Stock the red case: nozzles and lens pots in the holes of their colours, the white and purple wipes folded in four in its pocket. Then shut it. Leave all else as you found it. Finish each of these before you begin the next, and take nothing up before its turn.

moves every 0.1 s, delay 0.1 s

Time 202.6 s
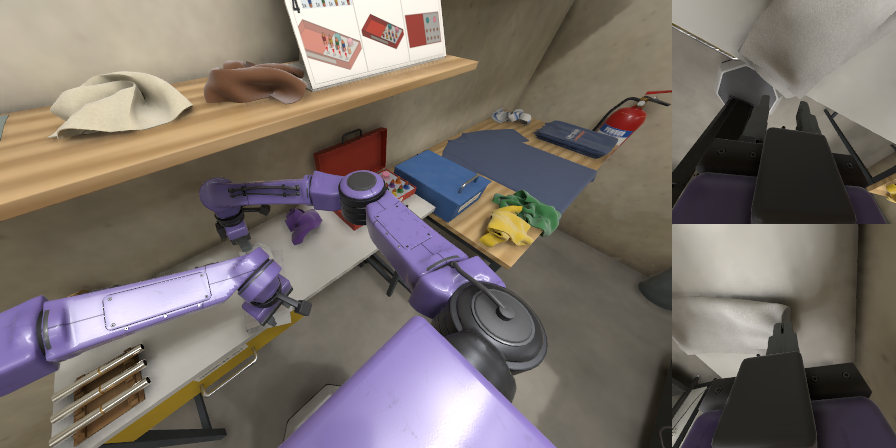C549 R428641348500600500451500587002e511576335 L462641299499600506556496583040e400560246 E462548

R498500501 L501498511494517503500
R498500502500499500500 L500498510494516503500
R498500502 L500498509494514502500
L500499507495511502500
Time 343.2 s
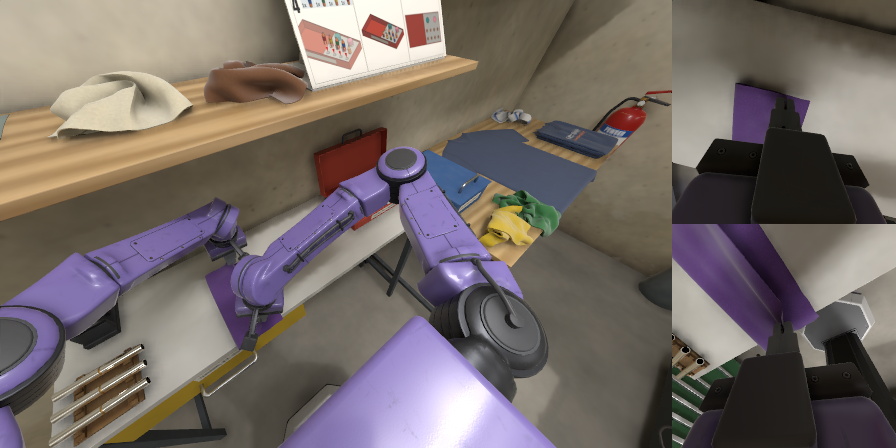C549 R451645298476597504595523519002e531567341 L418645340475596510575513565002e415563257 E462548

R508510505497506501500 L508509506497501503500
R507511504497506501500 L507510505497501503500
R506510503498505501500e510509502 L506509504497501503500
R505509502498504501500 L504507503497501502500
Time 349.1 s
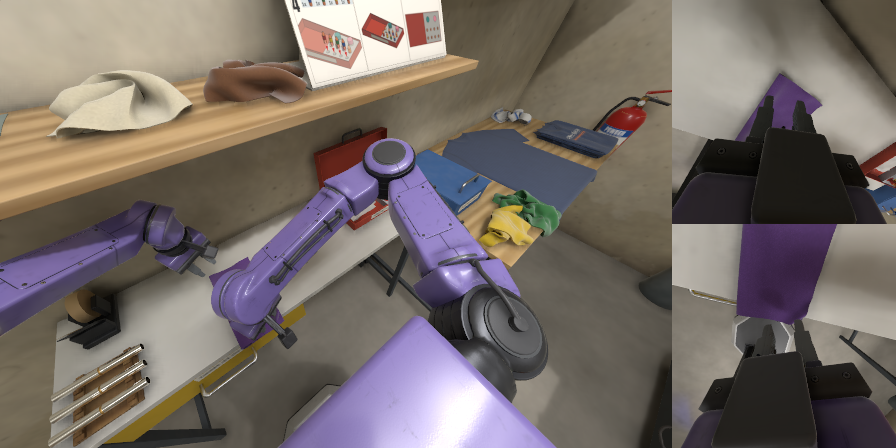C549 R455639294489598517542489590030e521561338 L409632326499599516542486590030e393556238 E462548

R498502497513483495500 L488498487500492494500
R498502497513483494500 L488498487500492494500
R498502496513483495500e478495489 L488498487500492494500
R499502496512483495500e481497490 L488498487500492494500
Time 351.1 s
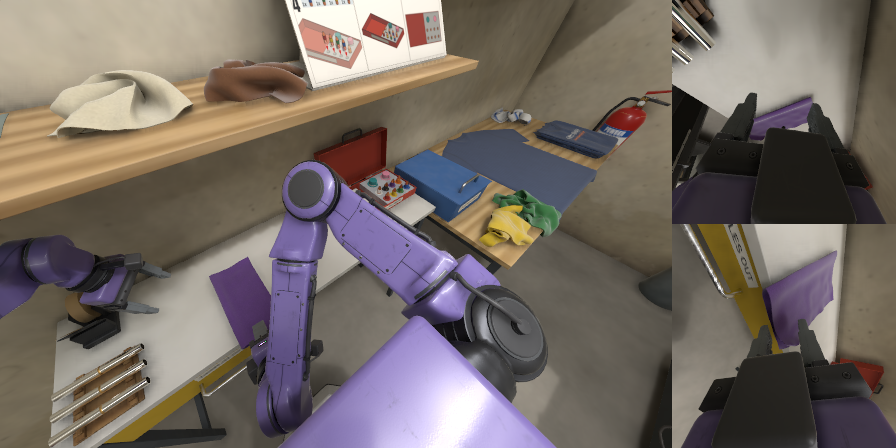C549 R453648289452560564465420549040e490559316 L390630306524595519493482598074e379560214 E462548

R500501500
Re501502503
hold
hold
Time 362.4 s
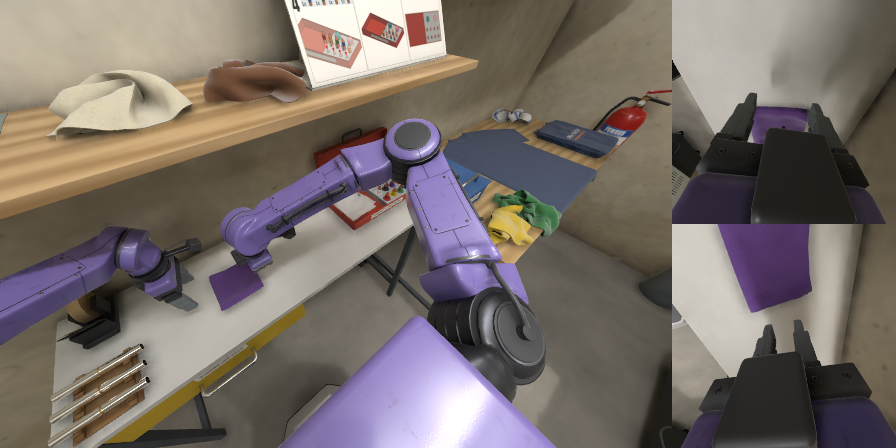C549 R444633330476593529442463573028e532552338 L403640311505600505448499586074e387558230 E462548

R520502475508500506500 L509510503496491504500
R516504474508500506500 L506509502498494503500
R513506472509500506500e491497498 L503507501499497501500
R510507471509500506500 L501506500
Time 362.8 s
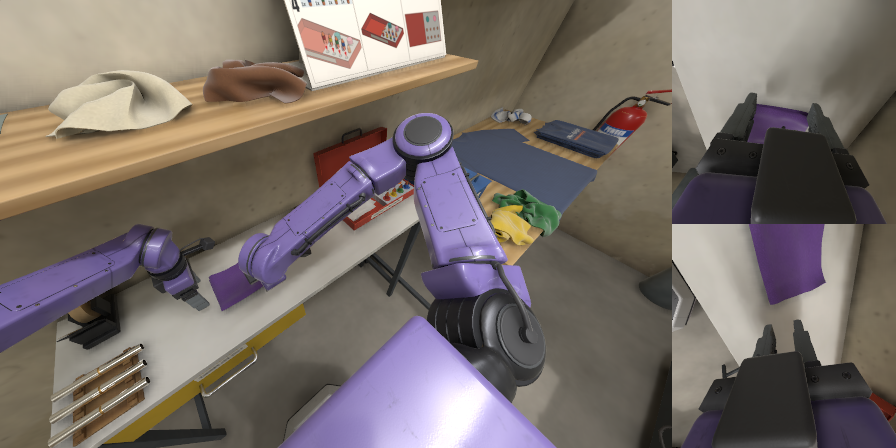C549 R451634322470588537445452568028e534550338 L406644312500600500438500579074e390559235 E462548

R509507471509500507500 L500506500
R509508471509500507500 L500506500
R510508471509500507500 L500507500
R510509472509500507508e463504490 L500507500
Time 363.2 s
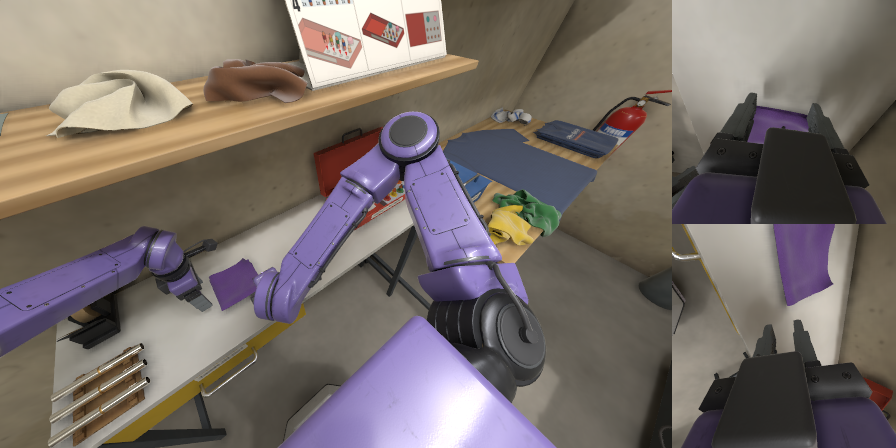C549 R455636312462580547450440562028e527549336 L406646312500600500437500578074e391560236 E462548

R510512474510500508500 L500508500
R510515476511500508508 L500510500
R510517479511500508500 L500511500
R508516483510500508503 L500511500
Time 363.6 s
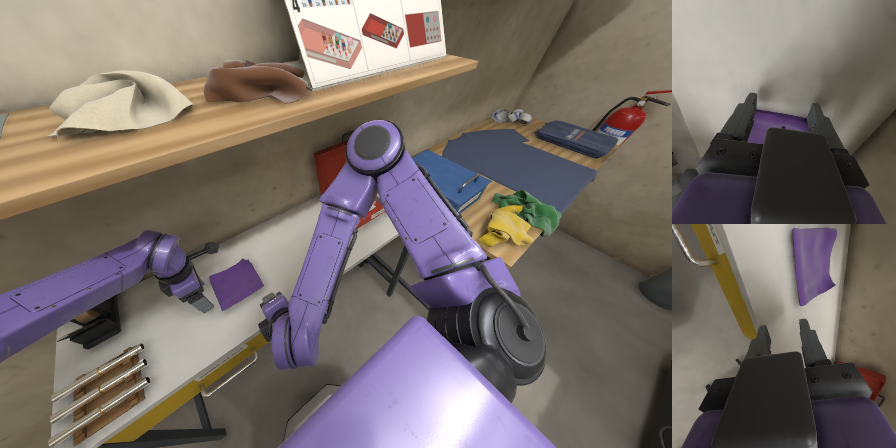C549 R458640302455570556456429554043e513552332 L406649313500600500437500578074e391561237 E462548

R506513487508500507500 L500508500
R505510491505500505500 L500506500
R503505495
R502502498501500501500e496506498
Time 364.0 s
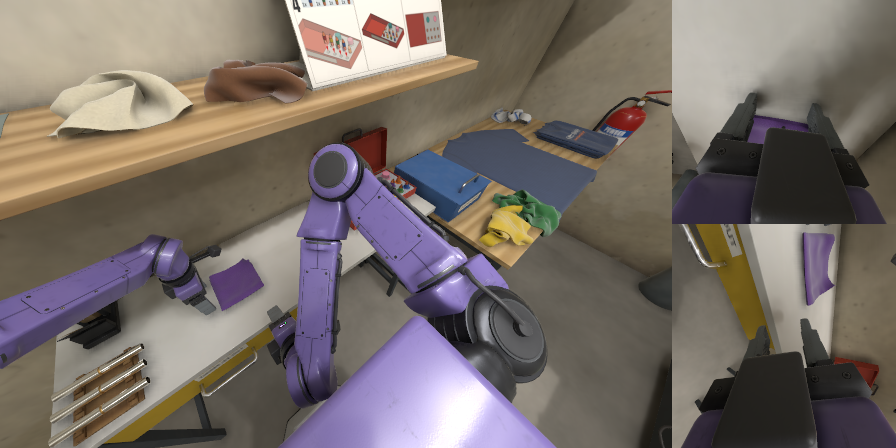C549 R461645297449559562463420546046e499557325 L406652313500600500437500578074e391563237 E462548

hold
R500500500
hold
hold
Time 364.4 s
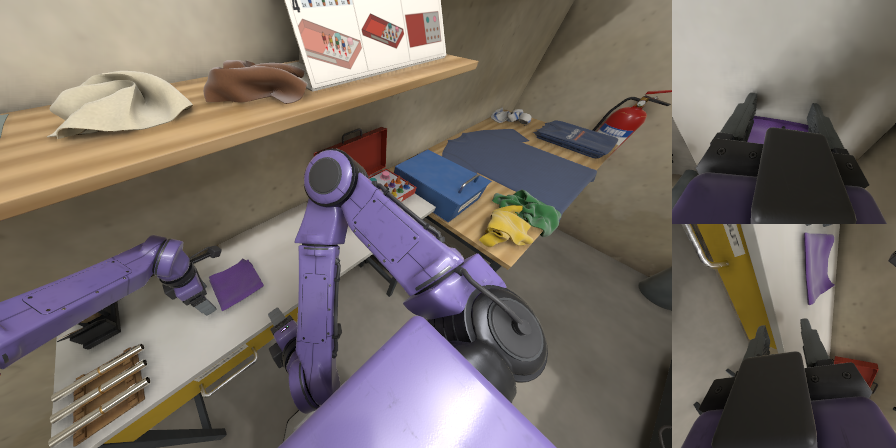C549 R461646296449558563463419546046e498559324 L406653312500600500437500578074e391564237 E462548

hold
L503500502
L506500504500501501500
L507500508500505501500
L505500510500510501500
L503500512500513500500
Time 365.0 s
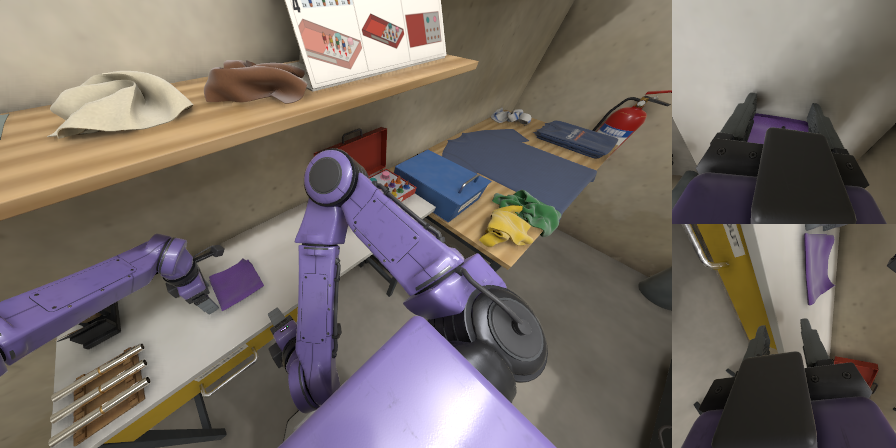C549 R461646296449559563463419546046e498558324 L408653314500600500439500579074e392564239 E462548

L502500513500515500500
L502500513500516500500
L502500513500516500500
L503499512500516500500
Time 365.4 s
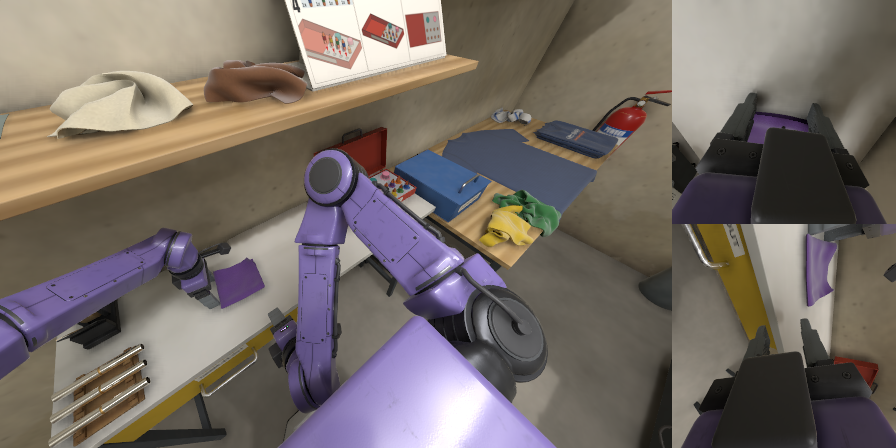C549 R461646296449559563463419546046e498558324 L409653318500600500454500589074e395565242 E462548

L504499512500516500500
L505500512501516500500
L505500512501516500500
L505500512500516500500
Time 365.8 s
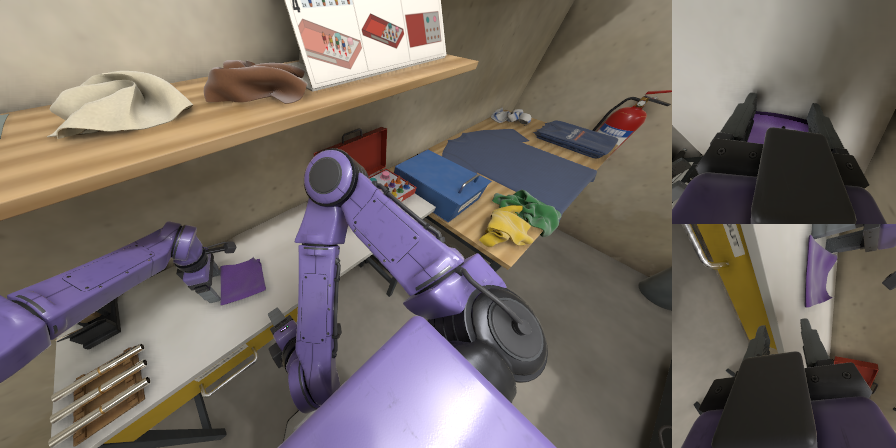C549 R461646296449559563463419546046e498558324 L410653323500600500472500596074e398567246 E462548

L505499512500516500500
L506500511500516500500
L507500511500516500500
L508500510500516500500
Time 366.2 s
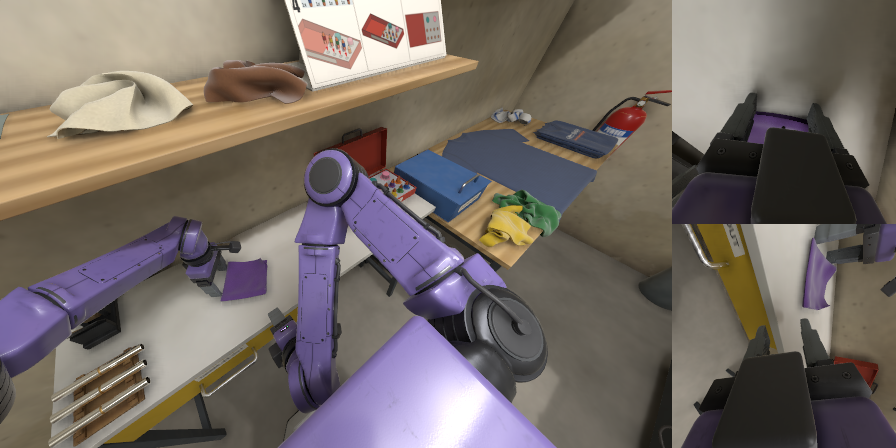C549 R461646296449559563463419546046e498558324 L411653327500600500492500600074e401568249 E462548

L508500510500516500500
L509500509500516500500
L509500509500516500500
L510500509500516500500
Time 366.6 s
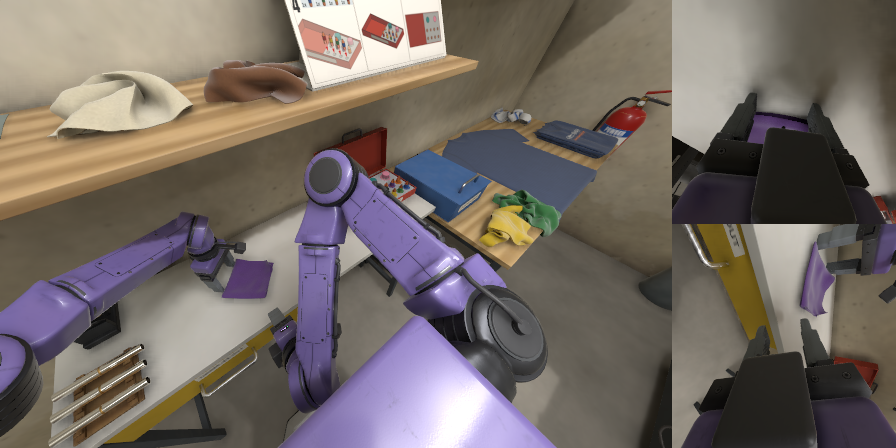C549 R461646296449559563463419546046e498558324 L414653330500600500512500599074e405570252 E462548

L509500508501516500500
L510500508501516500500
L510500507500516500500
L511500507500516500500
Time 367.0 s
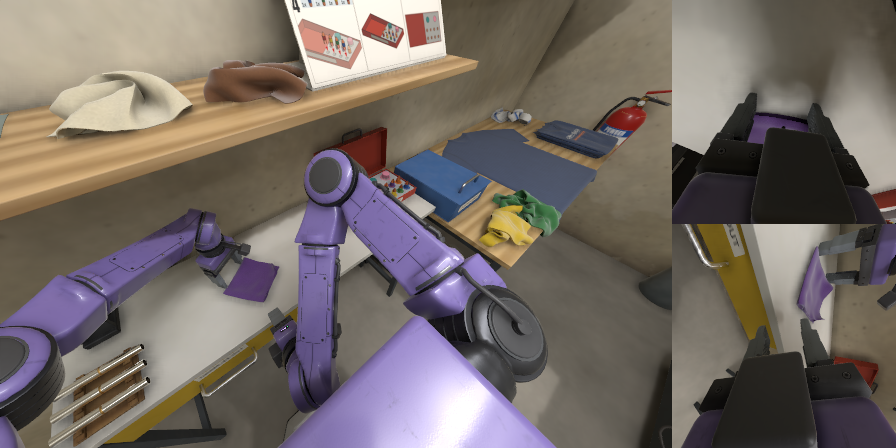C549 R461646296449559563463419546046e498558324 L418653333500600500531500595074e408571254 E462548

L512500506500516500500
L512499506500516500500
L512499505500516500500
L512500504500516500500
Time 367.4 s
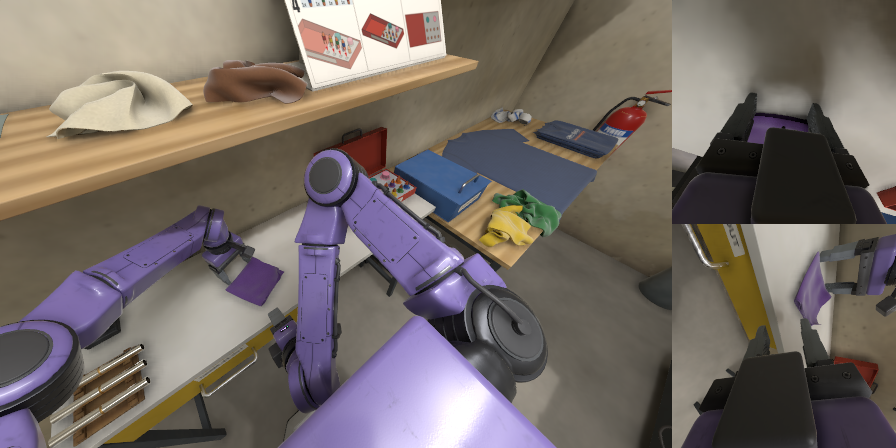C549 R461646296449559563463419546046e498558324 L422653336500600500550500587074e412572256 E462548

L512500503500516500500
L512500503500516500500
L512500503500515500500
L513500501500515500500
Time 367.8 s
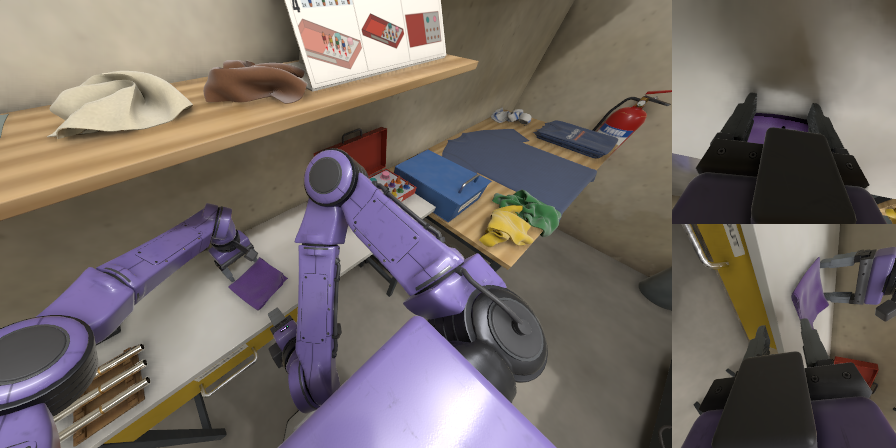C549 R461646296449559563463419546046e498558324 L426653337500600500566500575074e415573258 E462548

L513500498500513500500
L513500493500509500500
L512500489
L512500486
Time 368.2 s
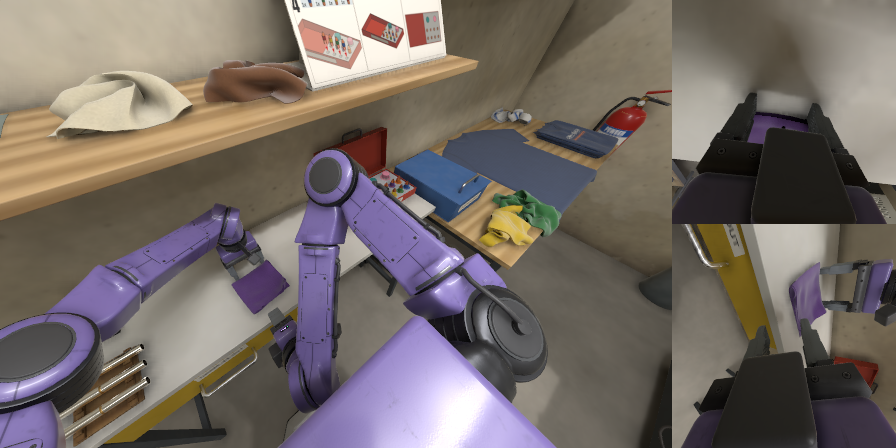C549 R461646296449559563463419546046e498558324 L431653337500600500578500563074e416572258 E462548

L511499485
L512500485
L511500485
L511500486e494490495
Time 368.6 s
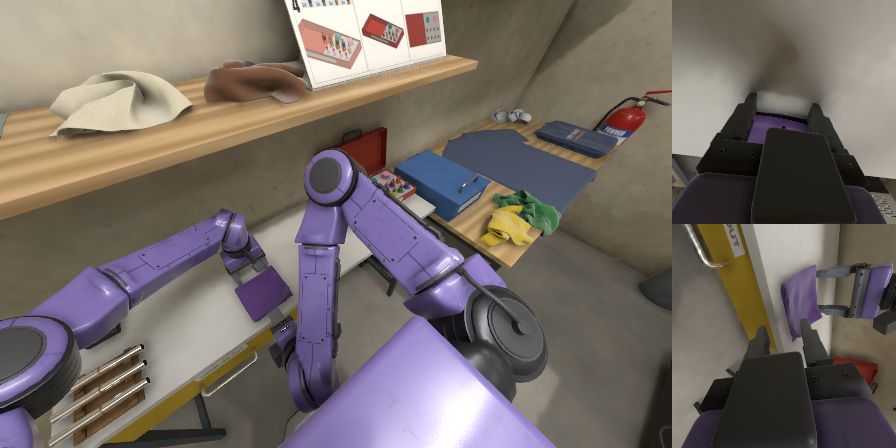C549 R461646296449559563463419546046e498558324 L435653332500600500578500563074e412569256 E462548

L509500488
L508500490500500500500
L506500493
hold
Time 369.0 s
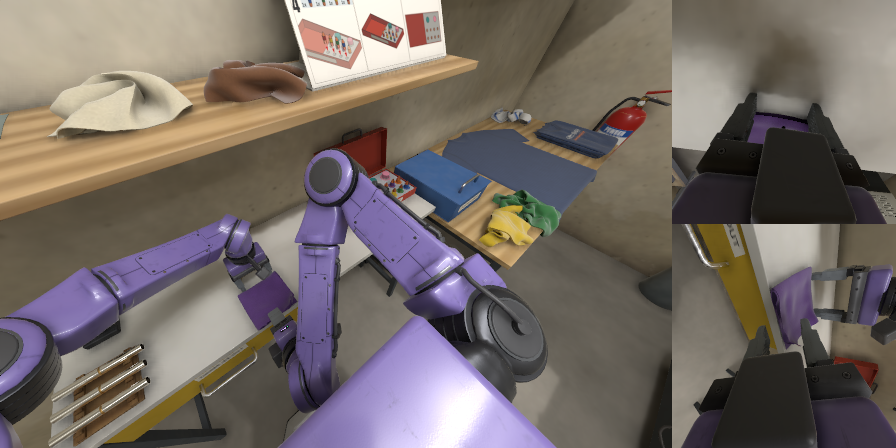C549 R461646296449559563463419546046e498558324 L438653328500600500578500563074e410566255 E462548

hold
hold
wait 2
L501500499
L502500497
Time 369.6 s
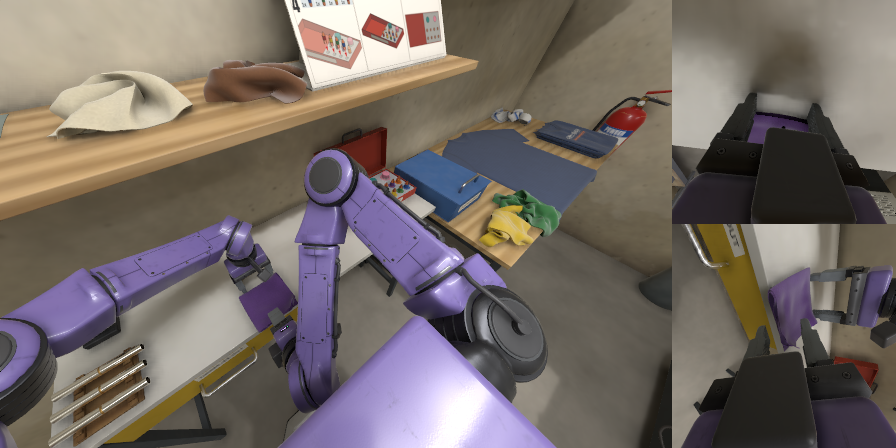C549 R461646296449559563463419546046e498558324 L439653327500600500578500563074e410566255 E462548

L503499496
L504499495
L504499495
L504500495500501500500
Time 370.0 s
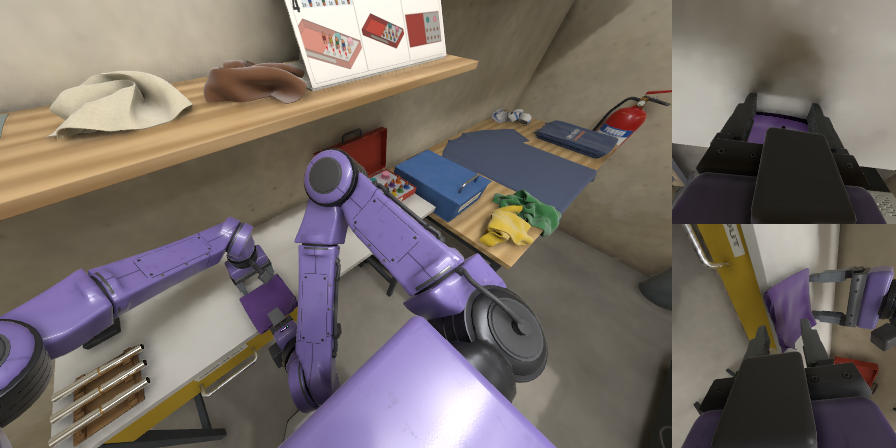C549 R461646296449559563463419546046e498558324 L440653325500600500578500563074e409565254 E462548

hold
L501500498
hold
L501500499
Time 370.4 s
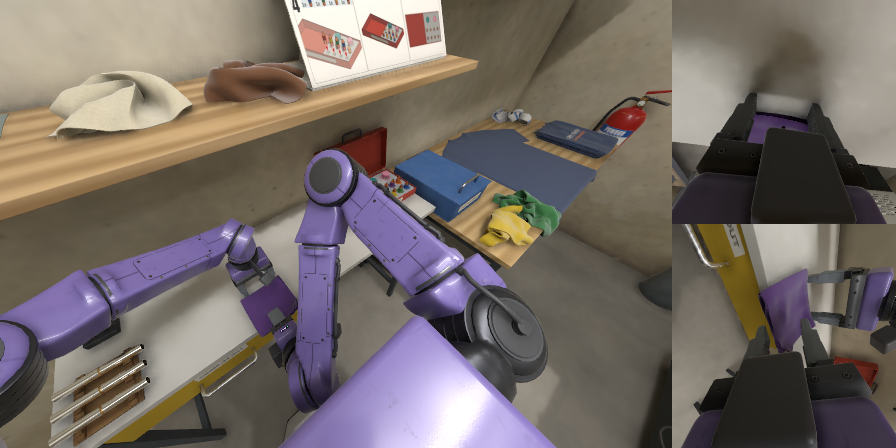C549 R461646296449559563463419546046e498558324 L441653324500600500578500562074e409565254 E462548

hold
hold
R500503501501500500504 L497493502
R500506501501500501503 L492486503499500499500
R500511502502500501500 L486478501499498499500
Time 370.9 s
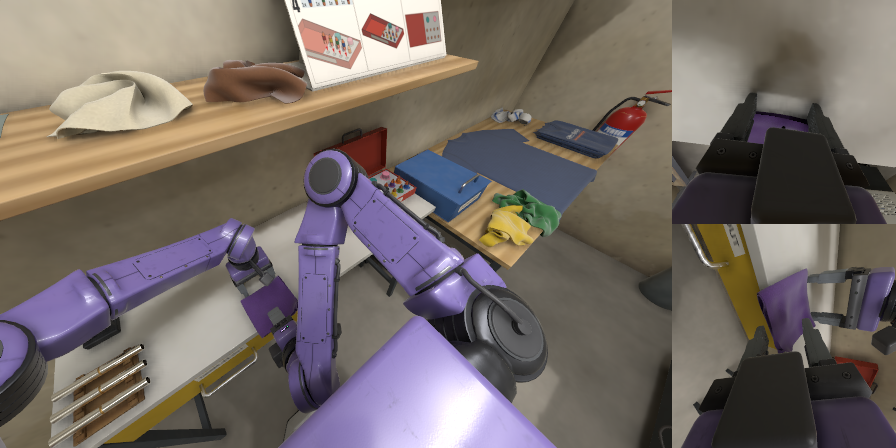C549 R461646296449558563463419545050e498559324 L441652324500600500579500562074e409565254 E462548

R500513502502500502500 L481475497499497499500
R499515503502501501503 L478475489500496500500
R499515503502501502500 L477477482500495500500
R496512507 L477480477500494500500
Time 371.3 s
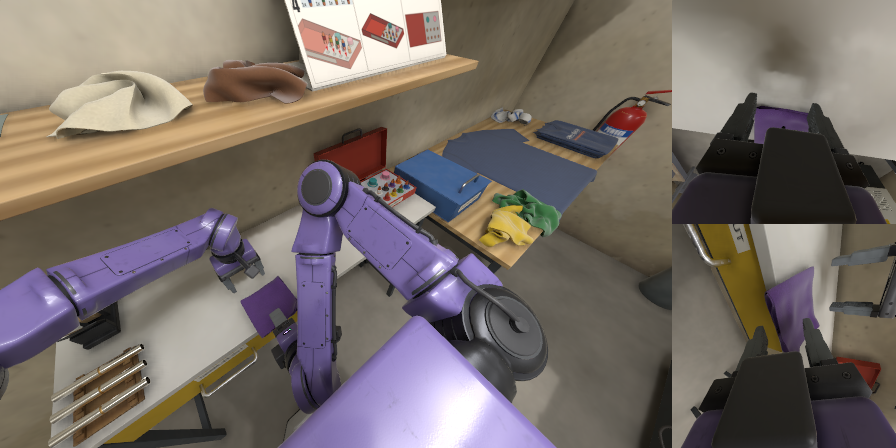C549 R461651297448556565465417543052e495562323 L434643322501600500576500565074e405560250 E462548

R494508509e502506502 L476481476500493500500
R492505511 L476481477500493500500
R492503511 L476481477499494500500
R493501509 L477482476499494500500
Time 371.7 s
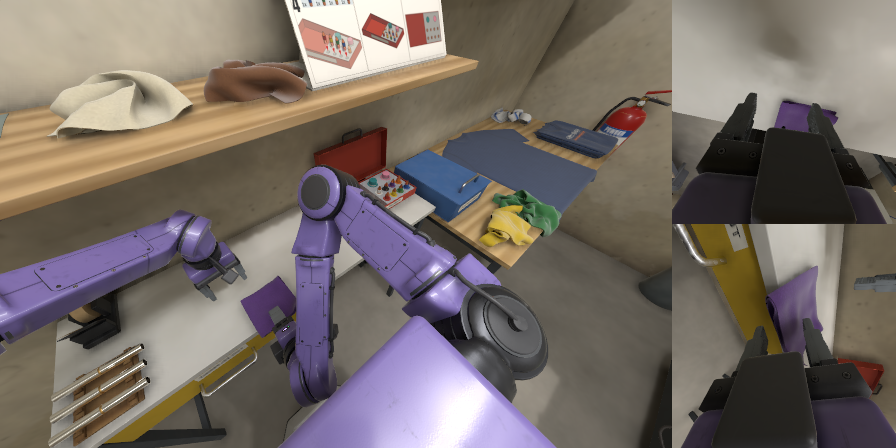C549 R459654301448555566466416543052e495564323 L426636314501600501571499571074e397554241 E462548

R495500506 L476482474499493500500
L477484472499491500500
R499500500500500500486 L478485471499490500500
R501498499 L479487470499489500500
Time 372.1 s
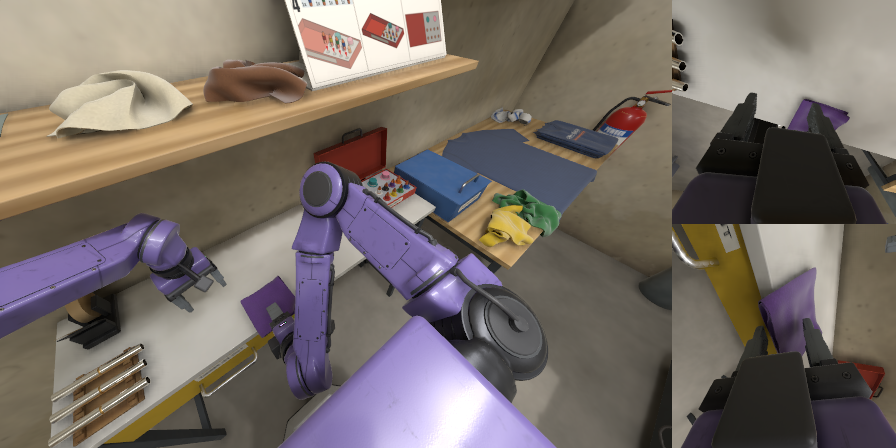C549 R457654303448554566466416543052e496563324 L418630305501600500564499577074e391549231 E462548

R502496497500500500473 L480488470499488500500
R504495496 L480489469499488500500
R504494495501500500490 L480489469499488500500
R505496495501500500487 L480490469500489500500
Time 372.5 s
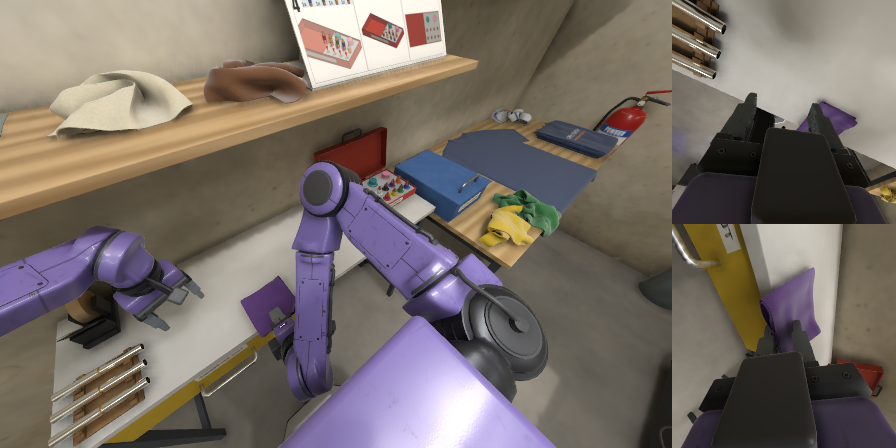C549 R458653302448555565466416543016e496563323 L410626294501600500552500585074e386546219 E462548

R504497494500500500492 L481492468500489500500
R503499496500500500494 L483496469499491500500
R502500497 L486498471499492500500
L490500477499494500500
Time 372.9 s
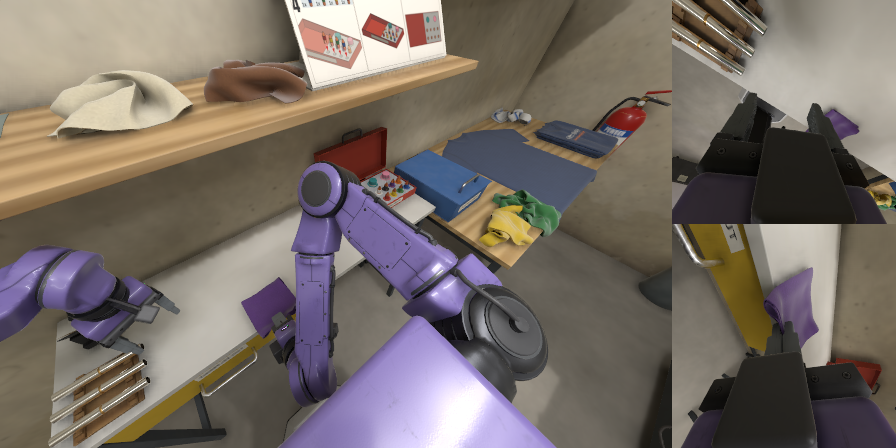C549 R459652300448554566466416542005e495563323 L404623283501600500541499591074e382545206 E462548

R501500499 L493500484
L496500491499498501500
hold
hold
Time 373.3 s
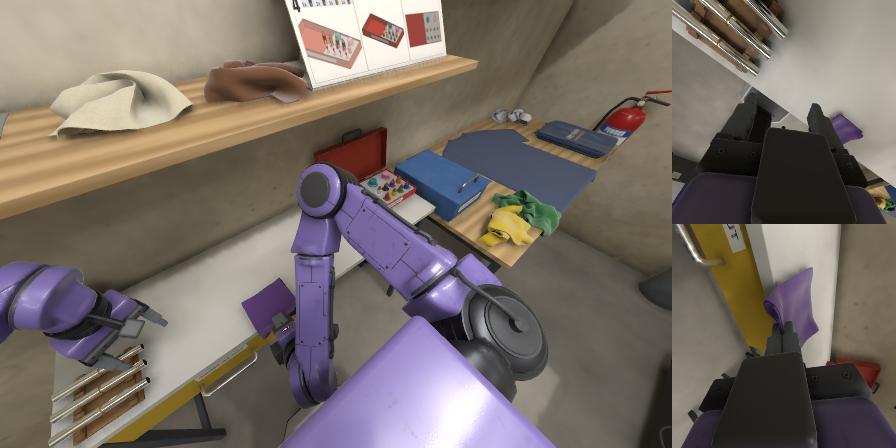C549 R460652300448554566466416542005e495563323 L401623277501600500537500593074e381545199 E462548

L500500501500500500500
hold
L500499500
hold
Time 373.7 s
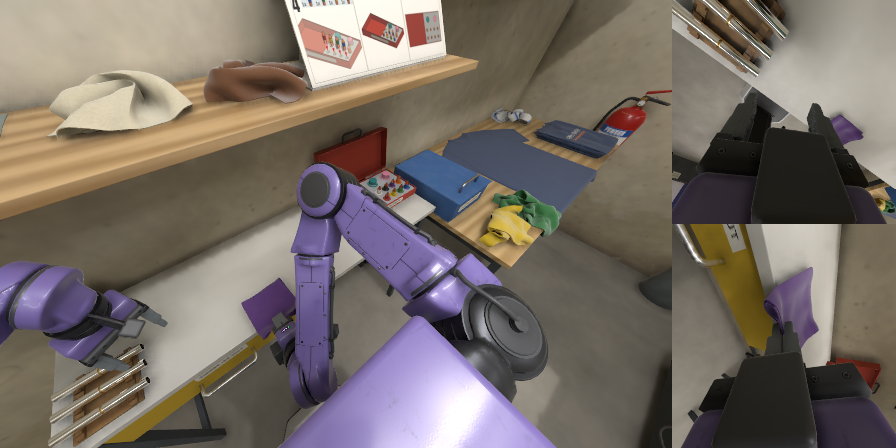C549 R460652300448554566466416542005e495563323 L401623277500600500536500593074e381545199 E462548

R500499501
R498492501
R495483502e509488505
R490472505499500500500
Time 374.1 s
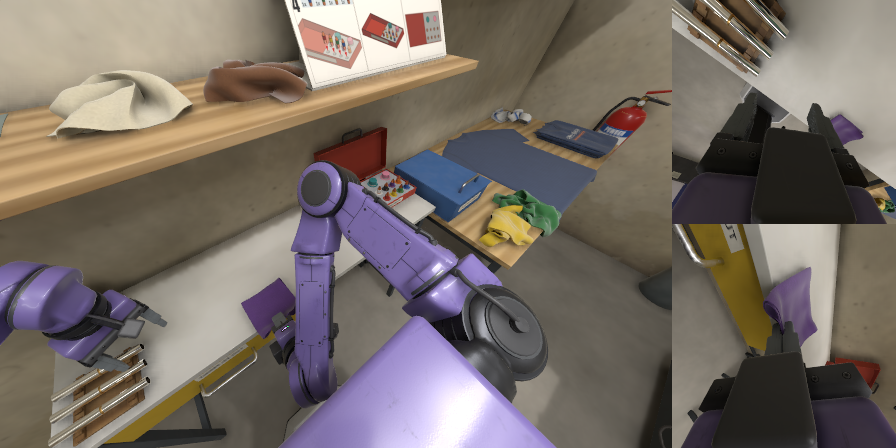C549 R459651300448554566466416542005e495562323 L401623277500600500536500593074e381545199 E462548

R487466509
R484462512499499499500
R484462514499500499500e530470511
R485462516498500498500e535474512
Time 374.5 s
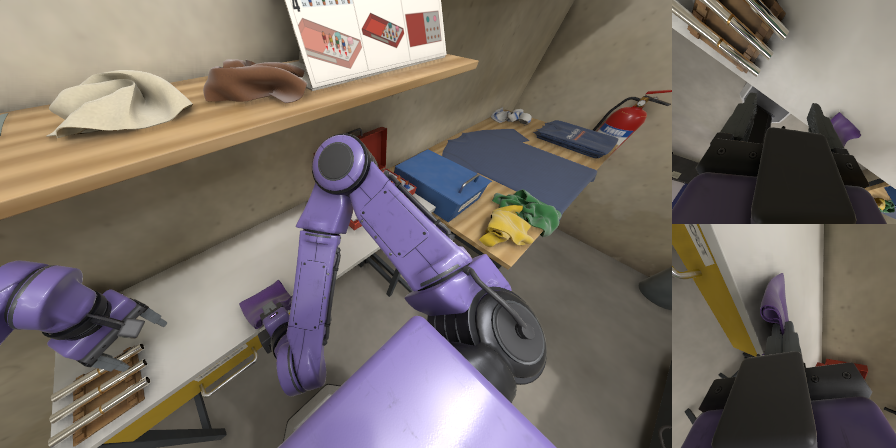C549 R454639303448556565465417543005e502553325 L401623277500600500536500593074e381545199 E462548

R487463519497500498500
R491466524497500498500
R494469529496500498500
R500475534496500498500
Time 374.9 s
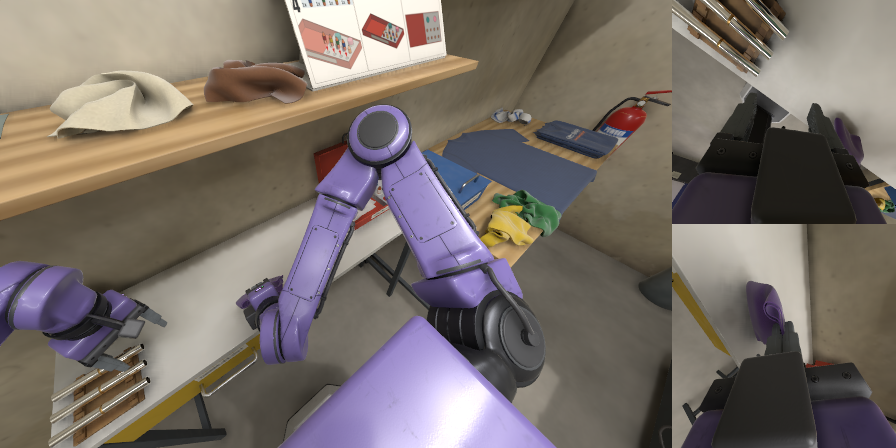C549 R450626310450559563463419546005e515544330 L401623277500600500536500593074e381545199 E462548

R503480538496500497500e553497513
R507484540497500497500e552502511
R508486541497500497500e549505508
R511488540497500497500e549506506
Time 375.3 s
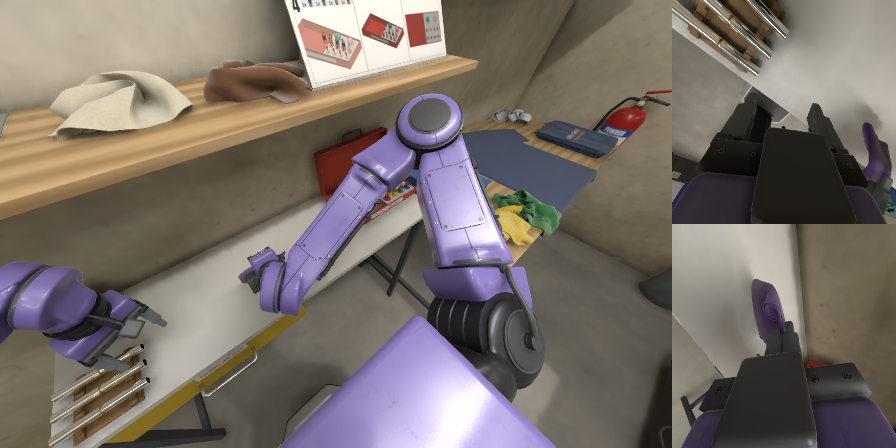C549 R451619323452564560460423550005e533542334 L401623277500600500536500593074e381545199 E462548

R514490539496500497500
R519492538496500497500
R523494537497500498500
R526496536497500498500
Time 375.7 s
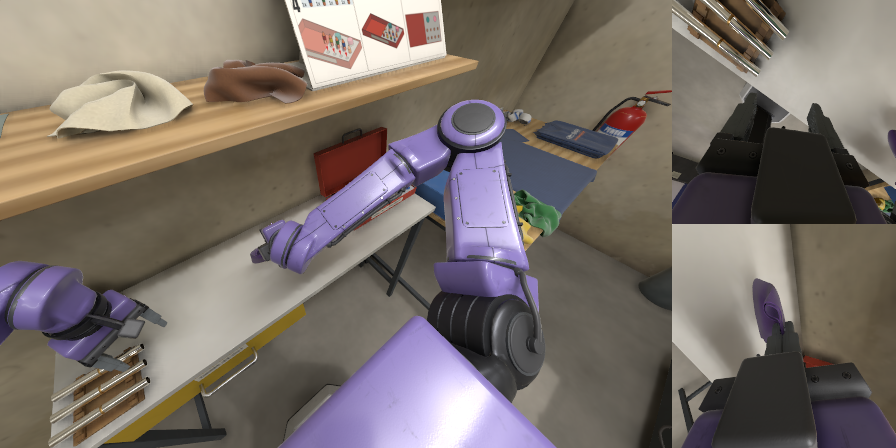C549 R456615337454569557457427553005e551545336 L401623277500600500536500593074e381545199 E462548

R526497535497501498500
R526496535497501497500
R526497535497501497500e538521493
R526497535497500497500e536523492
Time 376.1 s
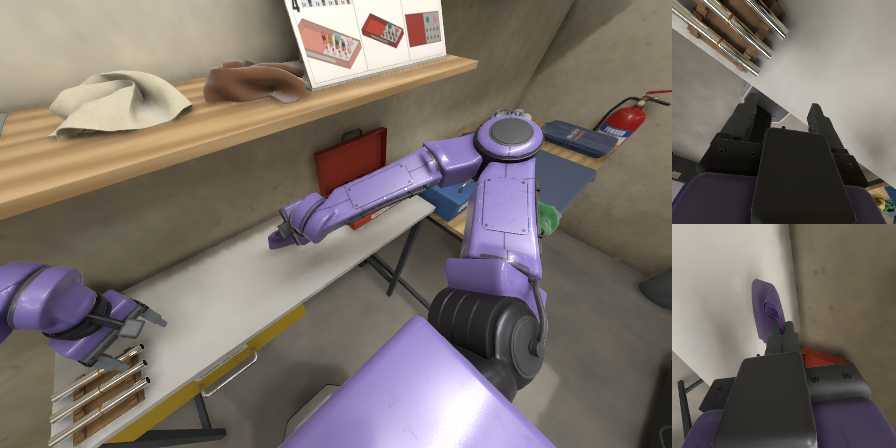C549 R465614350456572554455430556005e567550334 L401623277500600500536500593074e381545199 E462548

R527498536497500498500e533522490
R528498535498500498500
R528498535498500498500
R527499534498500498500 L500500500
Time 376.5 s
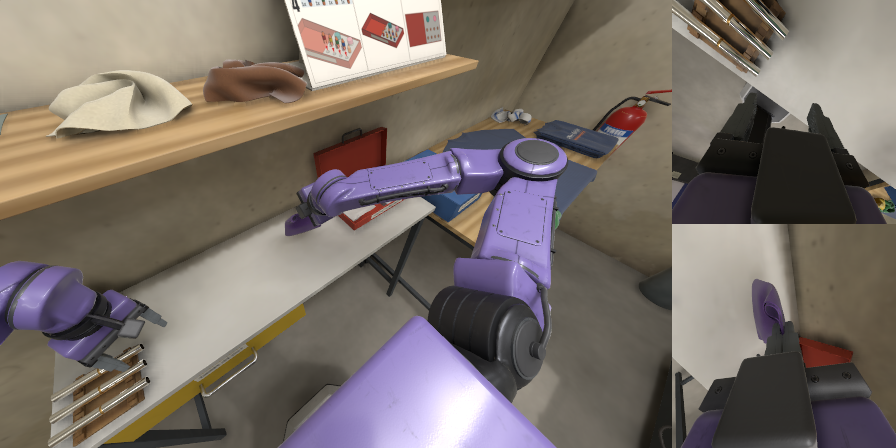C549 R475613363458575551453434558005e579557331 L401623277500600500536500593074e381545199 E462548

R527500535498500498500
R527500535498501498500
R528500535498501498500
R528500534498500497500
